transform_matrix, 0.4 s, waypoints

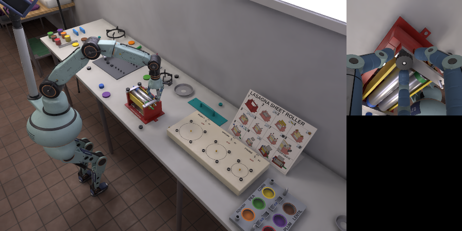R 423 -433 148, 0 -1 -100, -100 -8 0, 36, tips 0 -26 147, 23 13 147, -22 12 147. Base. Camera -436 -1447 1250, 51 51 -69, 71 -70 0
matrix: 0.079 -0.997 0.004 0.423 -0.997 -0.079 -0.008 -0.433 0.009 -0.003 -1.000 0.148; gripper: 0.036; thumb: 0.000 -0.026 0.147; index: 0.023 0.013 0.147; middle: -0.022 0.012 0.147
base: 0.000 0.000 0.000

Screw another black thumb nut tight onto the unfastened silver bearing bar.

matrix: 0.818 -0.575 0.007 0.423 -0.575 -0.818 -0.009 -0.433 0.011 0.004 -1.000 0.149; thumb: 0.000 -0.026 0.146; middle: -0.022 0.012 0.146
